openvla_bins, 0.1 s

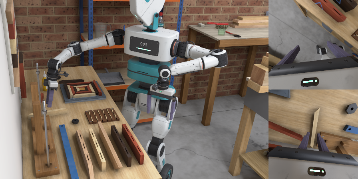R -528 88 1829, -22 91 34, 42 40 -81, 35. L 144 140 1676, -6 91 42, -88 -24 40, 128. Base. Camera 957, 6 -91 -42

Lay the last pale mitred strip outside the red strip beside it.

126 134 129 128 127 127 69 128 128 128 128 128 128 255 128 128 128
